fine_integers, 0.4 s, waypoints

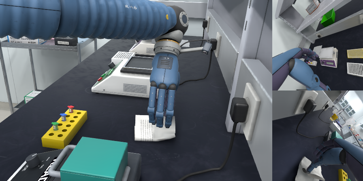R 615 -778 64, -1 0 -100, -73 -68 1, 42, tips 15 13 144, 23 70 142, 6 70 142, -10 71 138. L 843 -84 374, 0 0 -100, -100 0 0, 116, tips 15 27 139, 23 -111 142, 6 -111 142, -10 -112 137. Camera 239 -1185 373, 52 75 -40, 83 -56 2
61503,-77806,6445,28761,-12532,-79,4192,1483,1326,14422,2277,7008,14217,582,7027,14234,-1030,7077,13755,84268,-8364,37434,22248,-22178,11,11620,1519,2680,13883,2302,-11088,14217,602,-11088,14208,-1047,-11158,13744

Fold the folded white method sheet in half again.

62706,-77133,7146,29936,-9690,42,4179,1482,1281,14421,2274,6982,14280,580,7034,14230,-1028,7083,13751,84260,-8355,37449,22233,-22188,-35,11620,1519,2680,13883,2302,-11088,14217,602,-11088,14208,-1047,-11158,13744
